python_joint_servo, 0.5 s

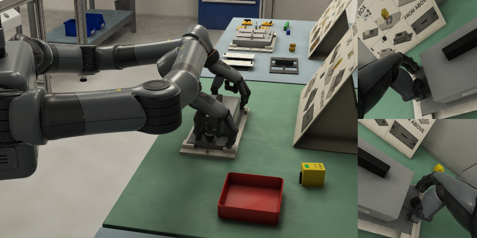R joints 88 28 -72 82 -125 98 -80, 570 46 39, 1 1 -100, 85 -53 0, 68, tips 17 4 123, 27 89 124, 6 89 125, -13 40 67. L joints 43 59 -32 97 60 -68 20, 673 273 40, 0 0 -100, -96 28 0, 59, tips 16 -11 124, 27 -86 125, 6 -87 124, -13 -41 60. Torso joints 571. Base. Camera 237 -1214 666, 17 90 -40, 98 -19 -1
right.servo_j([1.541, 0.493, -1.256, 1.432, -2.180, 1.712, -1.394])
right.gripper.move(0.068)
right.move_thumb(0.017, 0.004, 0.123)
right.move_index(0.027, 0.089, 0.124)
right.move_middle(0.006, 0.089, 0.125)
right.move_ring(-0.013, 0.040, 0.067)
left.servo_j([0.758, 1.034, -0.565, 1.687, 1.055, -1.187, 0.346])
left.gripper.move(0.059)
left.move_thumb(0.016, -0.011, 0.124)
left.move_index(0.027, -0.086, 0.125)
left.move_middle(0.006, -0.087, 0.124)
left.move_ring(-0.013, -0.041, 0.060)
torso.move(0.571)
base.move(0.000, 0.000, 0.000)

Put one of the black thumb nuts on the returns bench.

right.servo_j([1.557, 0.481, -1.252, 1.440, -2.171, 1.737, -1.381])
right.gripper.move(0.040)
right.move_thumb(0.016, 0.019, 0.124)
right.move_index(0.026, 0.072, 0.125)
right.move_middle(0.006, 0.074, 0.125)
right.move_ring(-0.013, 0.041, 0.066)
left.servo_j([0.738, 1.062, -0.543, 1.728, 1.068, -1.200, 0.357])
left.gripper.move(0.009)
left.move_thumb(0.019, -0.041, 0.118)
left.move_index(0.025, -0.066, 0.123)
left.move_middle(0.006, -0.066, 0.121)
